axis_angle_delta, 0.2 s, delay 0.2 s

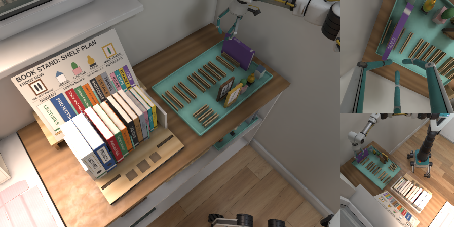R 353 -873 175, 15 -9 -99, 66 75 3, 35, tips 0 -24 199, 21 12 200, -21 12 199. Base. Camera 456 120 1007, 9 -51 -85, -99 -17 0

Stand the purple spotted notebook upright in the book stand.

position: -2.1 -3.3 -0.7; rotation: -0.26 0.78 0.57 2.6; gripper: 3.5; thumb: 0.0 0.0 0.0; index: 0.0 0.0 0.0; middle: 0.0 0.0 0.0
base: 0.0 0.0 0.0
